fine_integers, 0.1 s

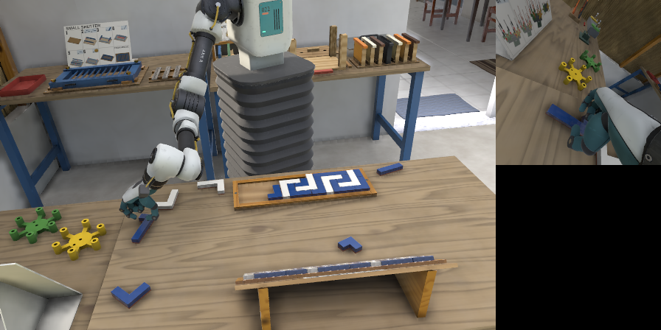R 372 -585 854, 0 0 -100, -60 -80 0, 16, tips 18 25 106, 17 69 108, 7 43 74, -10 40 66, -21 39 60. Base. Camera 1300 -606 1536, -80 31 -52, 40 91 -8
37226,-58452,85423,-29820,9873,-6,1625,1759,2487,10631,1690,6909,10816,660,4314,7395,-972,3975,6558,-2145,3868,5982,0,0,0

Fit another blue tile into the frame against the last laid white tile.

37229,-58448,84941,-29835,9837,-7,1660,1751,2466,10673,1679,6912,10810,662,4318,7378,-973,3975,6564,-2114,3859,5923,8,-16,-1
